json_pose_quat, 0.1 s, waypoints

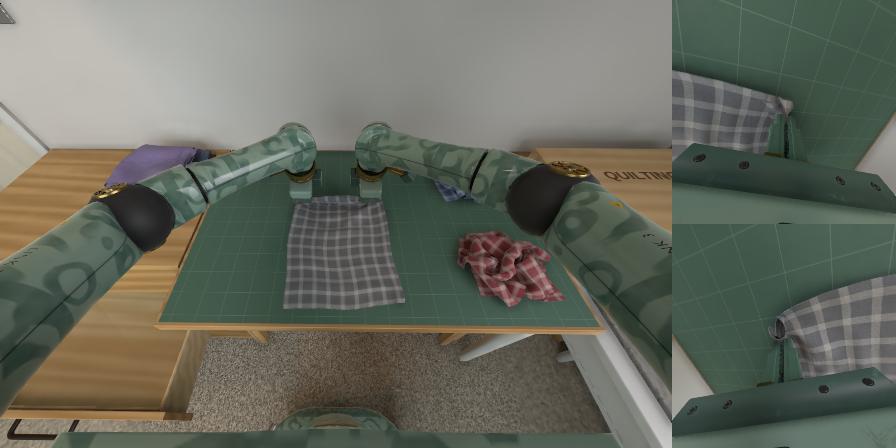R 642 -78 832, 26 0 -97, -97 1 -26, 3. L 641 80 831, 26 0 -96, 96 -1 26, 2. Base. Head 0 52. Camera 160 0 1322, 62 0 -78, 0 -100 0
{"right": {"position": [0.642, -0.078, 0.832], "rotation": [0.094, -0.699, 0.703, -0.091], "gripper": 0.003}, "left": {"position": [0.641, 0.080, 0.831], "rotation": [0.095, 0.704, 0.698, 0.093], "gripper": 0.002}, "base": [0.000, 0.000, 0.000], "head": [0.002, 0.901]}

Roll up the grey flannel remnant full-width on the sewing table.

{"right": {"position": [0.634, -0.080, 0.840], "rotation": [0.143, -0.691, 0.695, -0.139], "gripper": 0.004}, "left": {"position": [0.632, 0.081, 0.838], "rotation": [0.143, 0.696, 0.690, 0.142], "gripper": 0.005}, "head": [0.002, 0.902]}
